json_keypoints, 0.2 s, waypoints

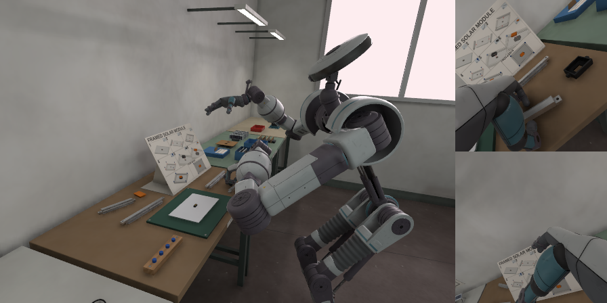R 609 -338 1166, 49 76 -43, 82 -57 -9, 119, tips 21 -14 152, 30 130 154, 6 130 155. L 501 -151 799, 6 10 -99, -90 44 -1, 22, tips 24 -28 133, 25 -87 134, 8 -54 93. Camera 549 1076 1385, 0 -95 -30, -100 -1 4
{"right": {"points": [550.1, -429.4, 1217.0, 551.7, -298.3, 1171.6, 665.3, -377.6, 1159.6], "thumb": [21.3, -13.5, 151.9], "index": [29.9, 129.6, 153.6], "middle": [5.7, 130.2, 154.5]}, "left": {"points": [493.4, -163.3, 918.0, 481.7, -142.1, 798.7, 519.4, -160.4, 799.1], "thumb": [23.9, -28.4, 133.0], "index": [25.2, -87.4, 133.7], "middle": [8.4, -54.1, 93.0]}}

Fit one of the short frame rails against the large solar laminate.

{"right": {"points": [550.9, -429.8, 1216.7, 552.5, -298.7, 1171.4, 666.0, -378.0, 1159.3]}, "left": {"points": [492.9, -163.6, 915.0, 483.1, -142.6, 795.9, 515.1, -158.3, 795.8], "thumb": [24.0, -33.4, 133.8], "index": [25.2, -84.5, 135.4], "middle": [8.4, -54.1, 92.9]}}
